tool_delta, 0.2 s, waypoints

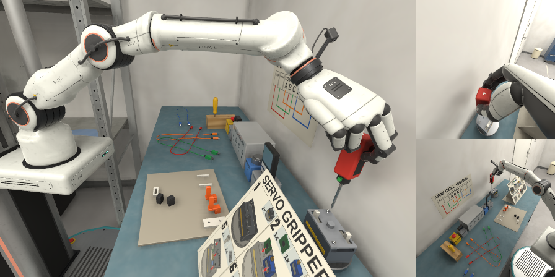R 344 203 411, 50 85 20, 36 1 -93, 36, tips 21 38 177, 34 95 177, 9 96 178, -14 61 79, -31 59 72. Base. Camera 518, 2 44 90, 100 -4 0

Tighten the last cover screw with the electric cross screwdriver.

R508485514497500505485t502528492i499489497m499485495r500500500l501500500 B500500500
